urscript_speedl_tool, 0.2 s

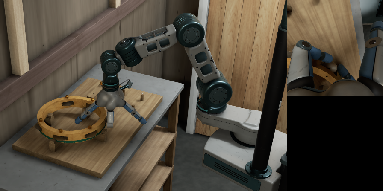R -86 1024 1474, 0 100 1, 4 1 -100, 24, tips 0 -22 126, 123 0 139, 0 21 126, -123 0 139. Camera 1928, 2 52 86, 100 -4 0

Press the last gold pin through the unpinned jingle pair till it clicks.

speedl(in_tool([-0.018, 0.000, -0.002, 0.00, 0.00, 0.00]), a=5)
rq_move(213)
set_thumb([0.000, -0.013, 0.015])
set_index([0.022, 0.000, -0.017])
set_middle([0.000, 0.023, 0.020])
set_ring([-0.030, 0.000, -0.021])
